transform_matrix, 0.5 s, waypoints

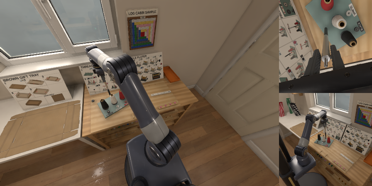R 622 233 1025, 1 0 -100, -100 -3 -1, 24. Base. Camera 14 131 1533, 60 -19 -78, -31 -95 0
matrix: 0.027 -1.000 0.005 0.622 -1.000 -0.027 -0.001 0.233 0.002 -0.005 -1.000 1.025; gripper: 0.024
base: 0.000 0.000 0.000

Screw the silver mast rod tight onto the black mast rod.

matrix: 0.031 -1.000 0.004 0.622 -1.000 -0.031 -0.002 0.233 0.002 -0.004 -1.000 1.025; gripper: 0.007
